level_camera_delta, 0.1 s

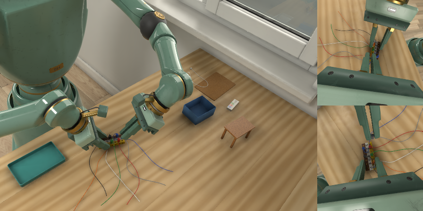R -82 696 514, 51 84 20, 36 1 -93, 29. L -18 655 516, -60 77 -22, -35 -1 94, 6. Camera 712, 9 71 70, 99 -12 0

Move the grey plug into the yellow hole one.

R500510500500500502471 L508518497500500500494
